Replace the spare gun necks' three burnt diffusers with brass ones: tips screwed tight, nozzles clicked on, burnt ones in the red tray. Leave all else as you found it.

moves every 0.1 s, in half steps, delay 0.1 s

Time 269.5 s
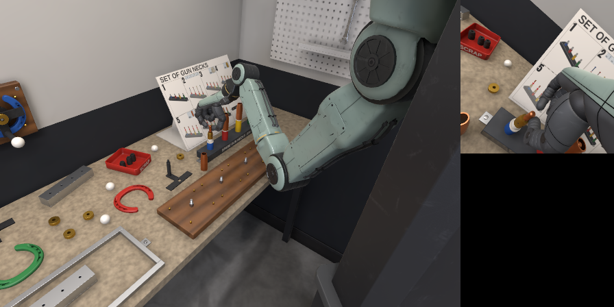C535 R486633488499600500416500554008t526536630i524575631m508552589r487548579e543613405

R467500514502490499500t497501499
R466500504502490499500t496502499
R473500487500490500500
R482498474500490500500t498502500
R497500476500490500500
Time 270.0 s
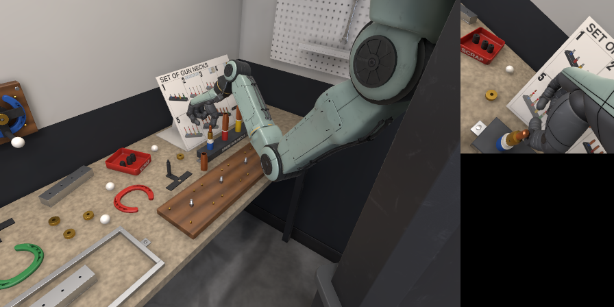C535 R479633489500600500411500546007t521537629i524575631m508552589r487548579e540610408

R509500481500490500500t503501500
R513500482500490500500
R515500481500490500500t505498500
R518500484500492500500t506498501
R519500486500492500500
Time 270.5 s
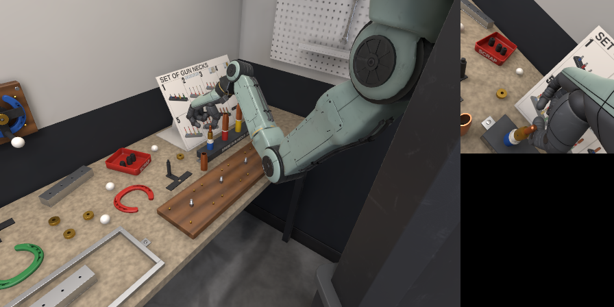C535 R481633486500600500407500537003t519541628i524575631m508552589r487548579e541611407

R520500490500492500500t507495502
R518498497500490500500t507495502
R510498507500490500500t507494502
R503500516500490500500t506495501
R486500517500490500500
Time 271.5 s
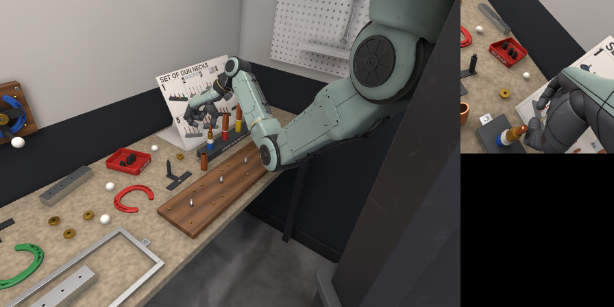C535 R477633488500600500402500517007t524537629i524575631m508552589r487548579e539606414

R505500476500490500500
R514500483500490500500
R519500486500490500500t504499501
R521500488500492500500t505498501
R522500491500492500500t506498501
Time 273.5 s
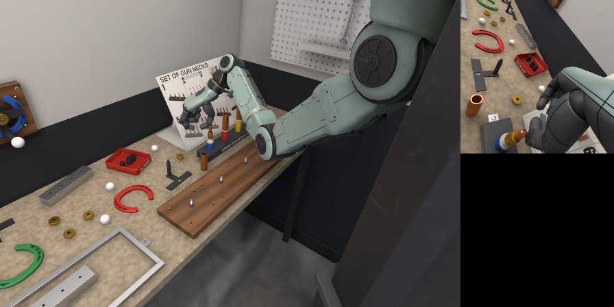C535 R475633484500600500401500484007t523538629i524575631m508552589r487548579e536602418

R512500478500490500500
R518500489500488500500
R523500493500490500500t505499501
R526500495500492500500t505498501
R525500499500492500500t506498501
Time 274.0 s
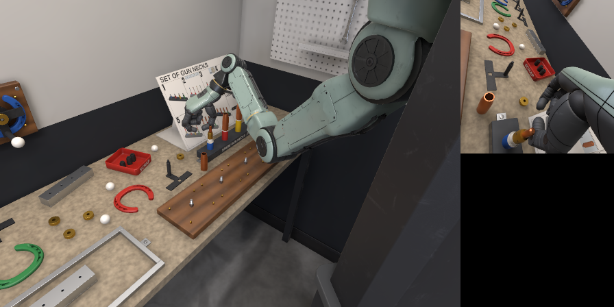C535 R479633481500600500404500474004t519540628i524575631m508552589r487548579e538602418

R523500502500490500500
R522500504500490500500t507495502
R519500507500492500500t507495502
R523500506500492500500t507494502
R525498501500490500500
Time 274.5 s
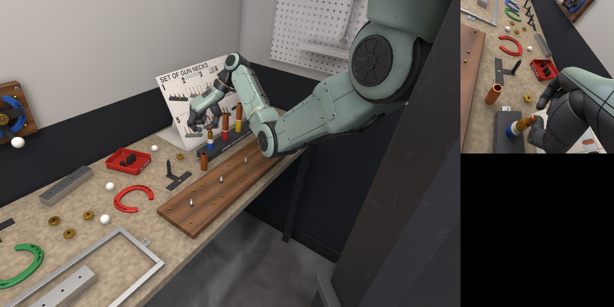C535 R482633483500600500406500465004t521540628i524575631m508552589r487548579e538600421

R521494494500490500500t505496501
R514488490500492500500t499500500
R506492492500494500500t496502500
Rt496503499
Rt497502499
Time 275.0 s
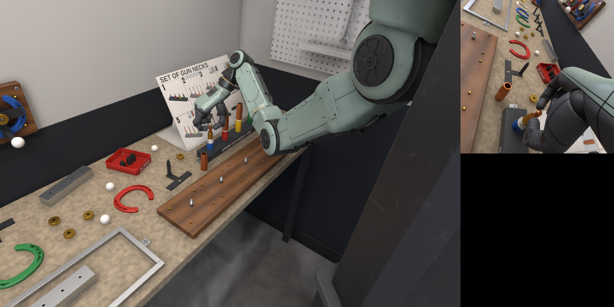C535 R487632482500600500410500457008t524536629i524575631m508552589r487548579e539600422

hold
Ri500498500
Rt500503500i501495500
Ri501495500
Rt500504500i501494500
Rt500503500i501495500
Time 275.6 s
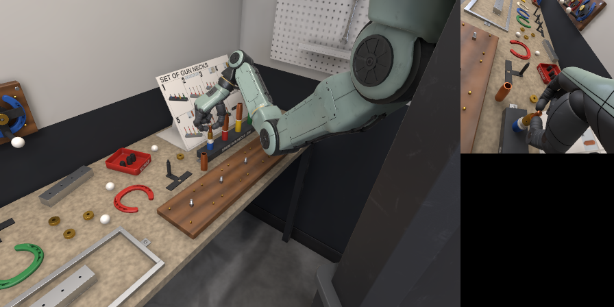C535 R487632482500600500410500457002t522540629i524570631m508552589r487548579e539599422

Rt500503500i500495500
Rt500499499i500499499
Rt501509495i502490494m500500499r500500499
Rt502520488i504481486m500500496r500500496
Rt504527483i506475481
R502498499500506500500i505476482m500500496r500500496
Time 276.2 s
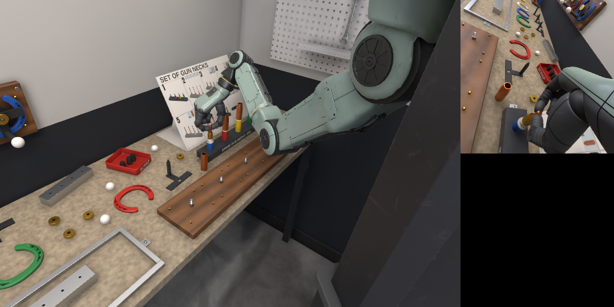C535 R486632482500600500410500457000t522543628i526566630m508552587r487548577e539599422

R502498499500532500500t504527483i505474481m500500496r500500497
R502498501500558500500t505527484i506474481m500500496r500500497
R502498501500568500500m500500496r500501497
R502500501501572498500m500500496r500501497
R502500501501572498500
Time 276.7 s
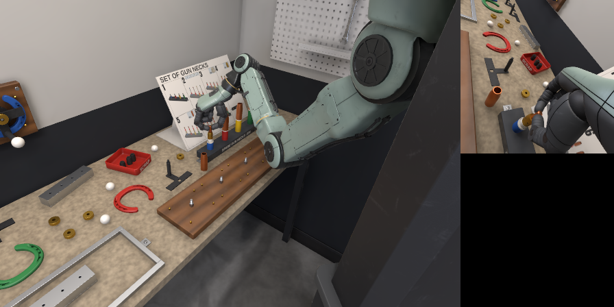C535 R487632482499600499400499500000t521543628i525566631m508552580r487549572e544609411

R502500499500572500500t506527483m500501497r500501497
R502500499500572500500
R502500499499570498500
R502500499499570498500i506474480m500501498r500501498
R502500499499572498500
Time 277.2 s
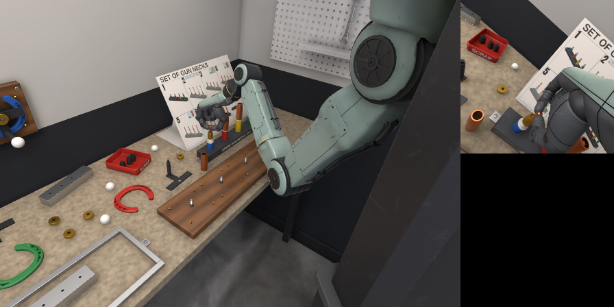C535 R487632482499600500419499558000t520544628i525566631m508553577r487550569e545616399

R504500499499572498500t507524485i505476482r500501499
R504500499499572498500
R501500498499572498500t507520488i504480486m500501499r500501499
R503500497499572498500t507516491i503483489
R501500498498572499500t508513493i503486491
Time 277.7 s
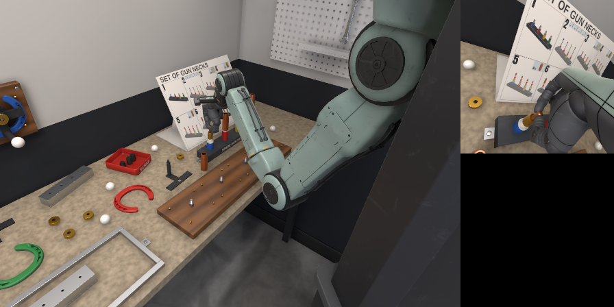C535 R488632482499600501474499597000t518544628i525566631m508554575r487552567e540619391

R501500496498572499500t508516491i503483489
R499500496498572499500t508519489i504481487m500499501r500500501
R495498497497572497500t509522487i505479485
R494498495499572496500t509525484i505477483
R495500497499566498500t511527483i506475481
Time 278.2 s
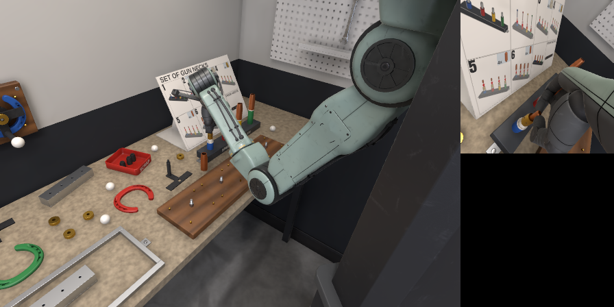C535 R489632481499600500541500591000t518544628i525565631m508554575r487552567e530614394

R495498497498542499500t511527482
hold
R496500499t513527482
hold
R499500498500500500500
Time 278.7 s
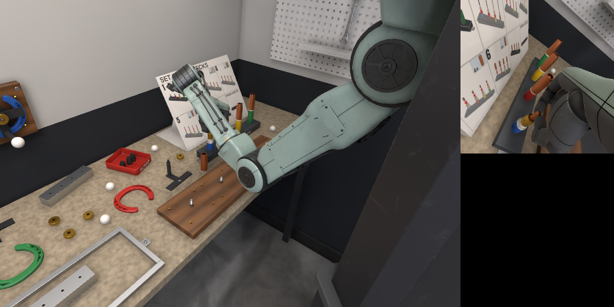C535 R489632481500600500568500573000t516544628i525565631m508554575r487552567e524610398

hold
hold
hold
R496500501t511524485i505479485
Rt505511495i502491495
Rt499500500i500500501
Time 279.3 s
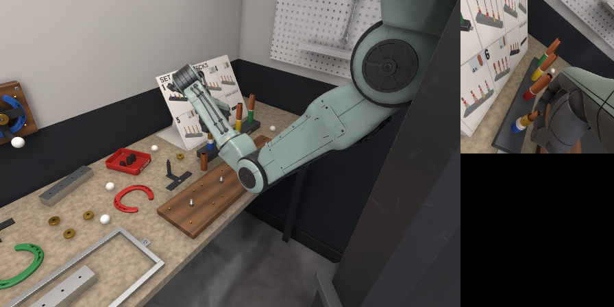C535 R489632481500600501569500573000t518544629i525565631m508554575r487552567e524610398

Rt500499500i500501500
hold
Rt501498499i500501499
Rt501497499i500502499
Rt502494500i499507499m500499503r500499502
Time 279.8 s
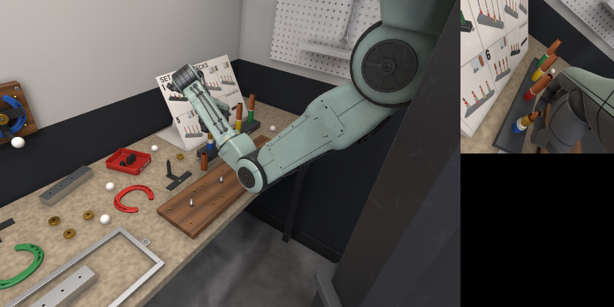C535 R489631481500600501569500573000t517542629i525567631m508554575r487552567e524610398

Rt503492500i498511499m500498508r500497507
Rt503490502i498512500m500498509r500497508
Rt503491501i499510500m500499508r500498508
Rt502496500m500501506r500499506
Rm500501504
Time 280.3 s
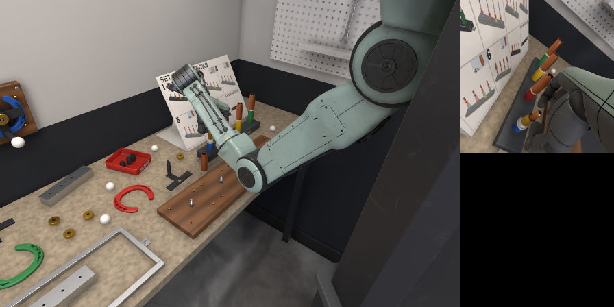C535 R489632481500600500568500573018t521529629i523582630m508552586r487549577e524610398

Rm499501503r500500502
R500498500r500500501
R498486501500492500500m500500501
R496470501500482500500
R498462492500472500500
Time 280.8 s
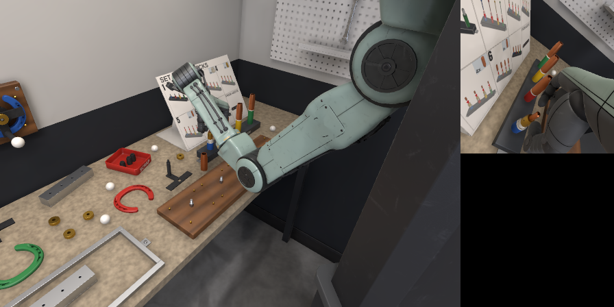C535 R488628481500600500563500577019t522530629i523583630m508553589r487548579e524610398

R496462480500462500500
R495476460500456500500
R493492440500452500500
R491516432500452500500
R490534436498454501500
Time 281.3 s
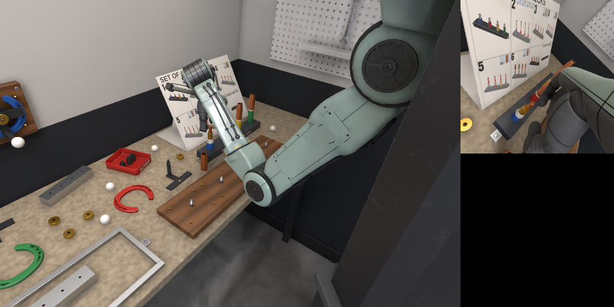C535 R487623471500600501531499595019t522530629i523583630m508553589r487548579e529615391

R489546449498460501500
R489550464500466500500
R493544475500476500500
R496534485499484502500
R498520492499492502500
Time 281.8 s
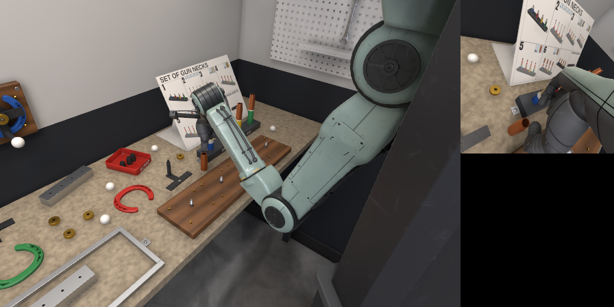C535 R484636459500600500498500600019t522530629i523583630m508553589r487548579e541623377

R499508498
R500502500500500500500
R500500500
R500500500
R500510500
R500526500
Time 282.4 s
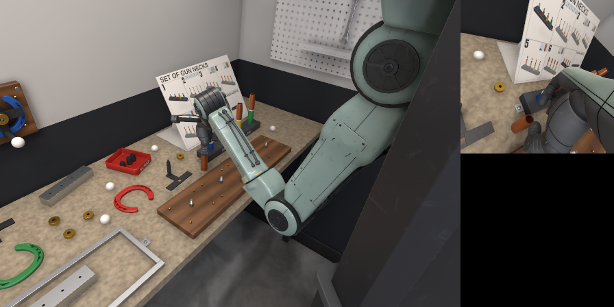C535 R484637459500600500497500600019t522530629i523583630m508553589r487548579e542623376

R502536499
R502538499
R500532500
R500522500
R500514500
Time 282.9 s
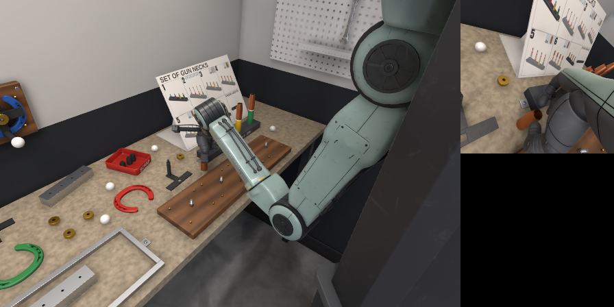C535 R484646459500600500497500600019t522530629i523583630m508553589r487548579e545625373

hold
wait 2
Rt501503500i500497500
R502498499t500505500i500495500
hold
Rt500503500i501495500
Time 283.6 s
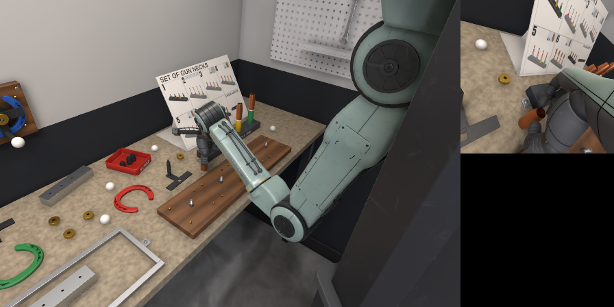C535 R484647459500600500497500600014t522533629i523579630m508553589r487548579e545625373

Ri500495500
Rt500501500
Rt500502500i500495500
Rt500503500i500495500
Rt500500499i500499499
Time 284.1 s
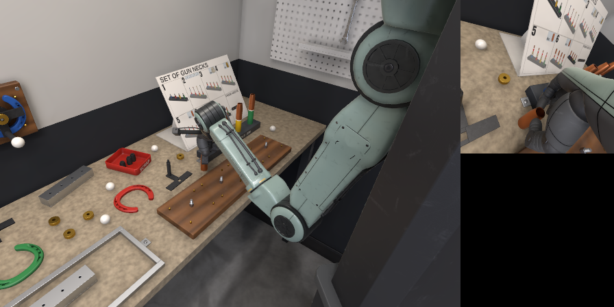C535 R484647459500600500497500600008t522536629i524574631m508553589r487548579e545625373

Rt501505497i501495497m500500498r500500498
Rt502510495i502491495m500499496r500500496
Rt502513494i502489494
R496492501t501512495m500500496r500500496
R490474503t501513495i502487494m500500496r500500497
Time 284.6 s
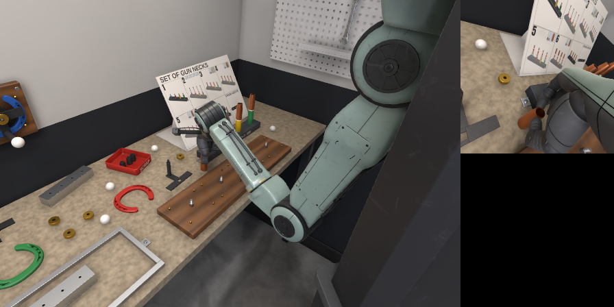C535 R484647459500600500497500600006t522537628i524573630m508552586r487548576e545625373

R487452506500496500500m500500496r500500497
R493436510500488500500m500500496r500501497
R502424520500478500500
R513418532500464500500m500500496r500501497
R519414544500454500500
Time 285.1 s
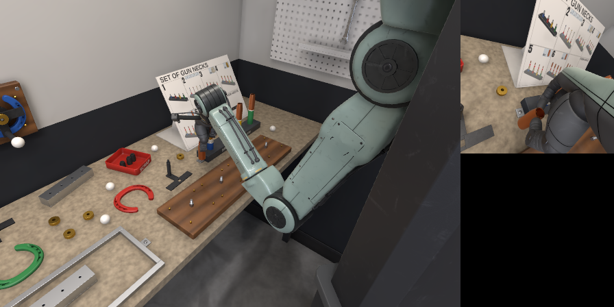C535 R483631462500600500484500599007t522537629i524572631m508552580r487549571e540622382

R518414553500456500500m500501497r500501497
R514426556500462500500
R510446555500468500500
R511468551498474501500m500501499r500502499
R510490541500480500500
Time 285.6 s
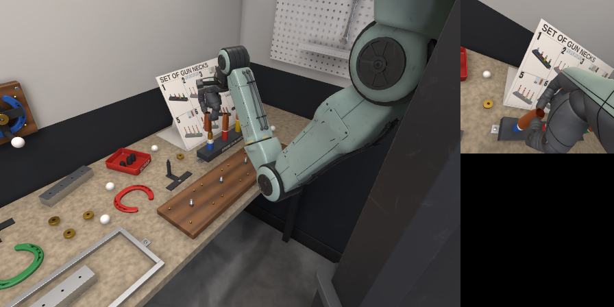C535 R487612477500600500449500586007t522537629i524572631m508553577r487550568e537614401

R508502529500488500500
R502504514
hold
R499500498
hold
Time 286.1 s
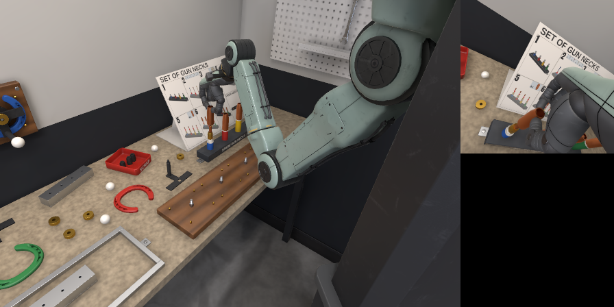C535 R488612482500600499443501582007t522537629i524572631m508554576r487552567e538612404

hold
R500508500
R500520500
R500532500
R500540500
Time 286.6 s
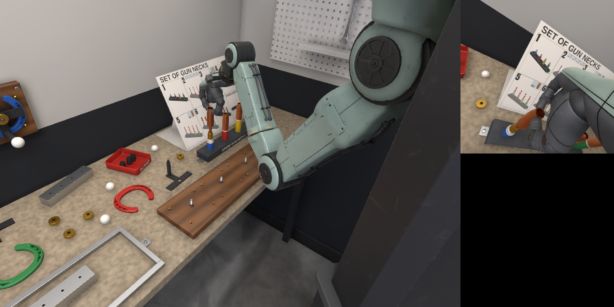C535 R488615482500600500443501582007t522537629i524572631m508554576r487552567e539614402

R502540499
R500534500
R500530500501500498500
R498524501501500496500
R498522501499500496500
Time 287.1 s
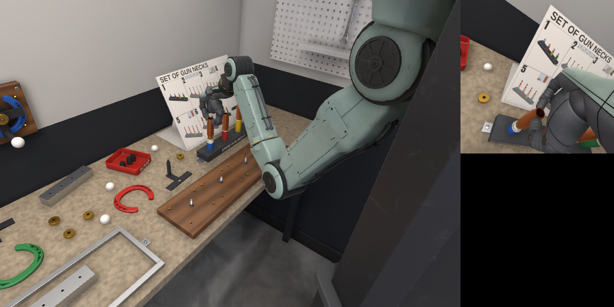C535 R488625482502600500443501582007t522537629i524572631m508554576r487552567e541616397

R499520498
R502516499501500502500
R504514499502500506500
R504508499502500506500
hold
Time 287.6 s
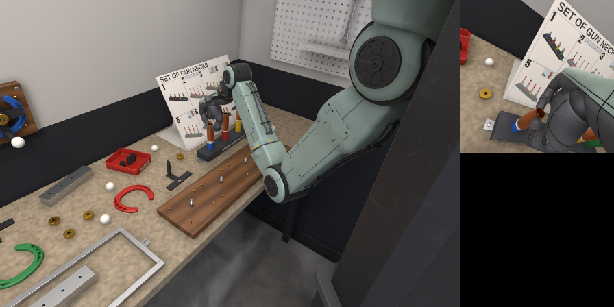C535 R488630482500600500443501582007t522537629i524572631m508554576r487552567e543618395

hold
hold
R499508498t503520490i504482489r500499501
R499518498t503525486i505477485
R502524499
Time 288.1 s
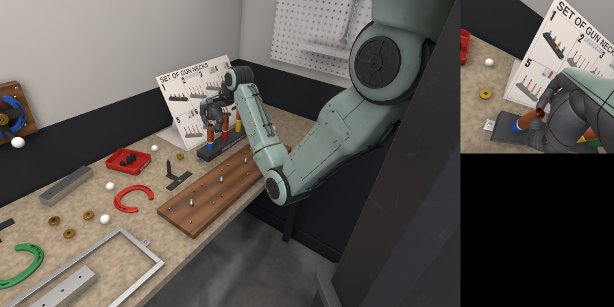C535 R488631482499600501443499582007t522537629i524573631m508554576r487551568e543618394

R502532499t503526486i505476485r500500499
R499538498
R499542498
R499544498
R500542500
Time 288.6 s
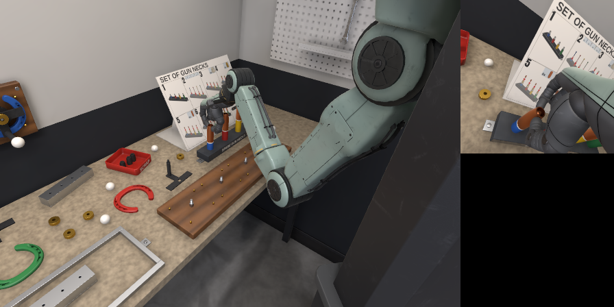C535 R488631482499600502443498582008t522537627i524573630m508554576r487551567e543618394

R500530500
R500518500
R500506500
R499494498
R499494498
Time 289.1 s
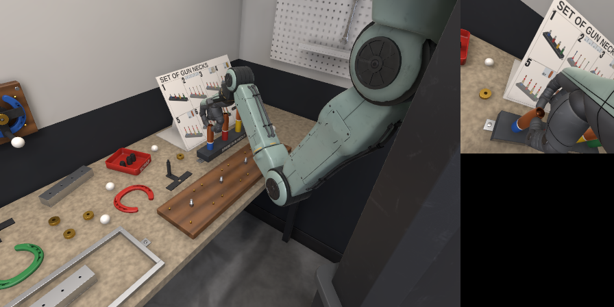C535 R488631482500600500443500582007t522537629i524573631m508554576r487551567e543618395

hold
R499500498
R500504500
hold
hold
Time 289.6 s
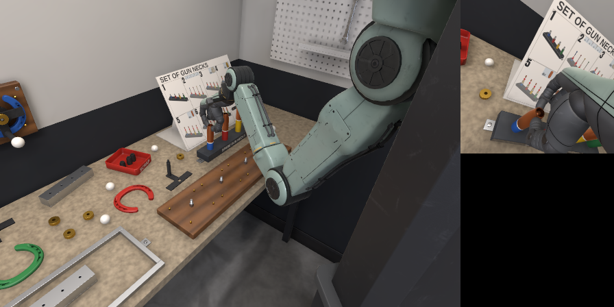C535 R488631482500600500443500582007t522537629i524573631m508554576r487551567e543618394

R500500500
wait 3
Rt502517492i503484491
Rt500503499i500497499
Rt500499500i499500500
Ri499501500
Rt500499500
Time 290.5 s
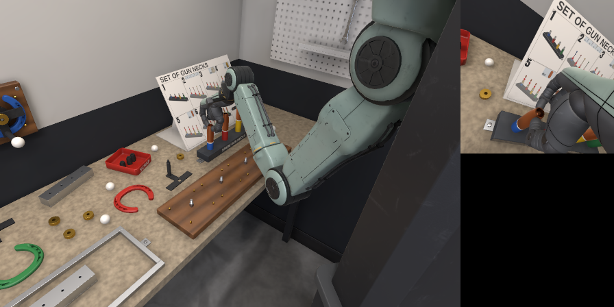C535 R488631482500600500443500582009t522536629i524574632m508554576r487551567e543618395

Rt500499500i500501500
Rt500495500i500504499
Rt500491500i499510499m500499505r500498505
Rt500490500i498512499m500498509r500498506
Rt500491500i498511500m500498509r500499506
Rt500496499i499506500m500500507r500499507
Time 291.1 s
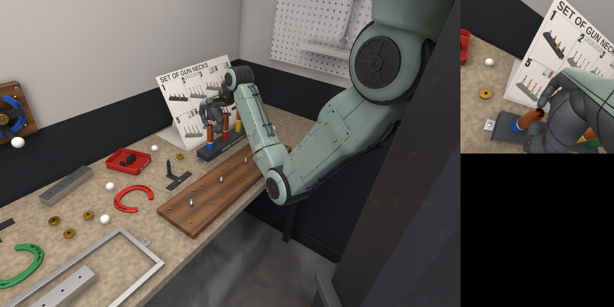C535 R488631482500600500443500582023t522526629i523585631m508552582r487549572e543618395

Rm500500505r500499506
R500494500r500499505
R500482500m500500502
R501466498500502500500
R507450490500504500500
